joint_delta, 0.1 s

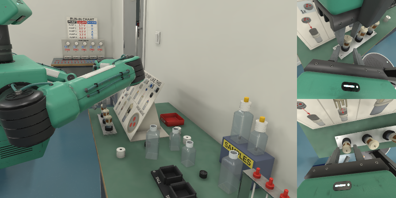R joints 99 -16 -99 69 -77 83 -79, 511 244 862, -1 0 -100, -32 -95 1, 44. L joints 97 85 -113 125 119 -29 -48, 489 278 846, 38 -73 -57, -89 -45 -1, 42. Torso joints 499. Base. Camera -1 -818 1280, 58 75 -31, 80 -60 3

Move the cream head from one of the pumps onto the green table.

R496501497502497497501501 L500500500500500500500499
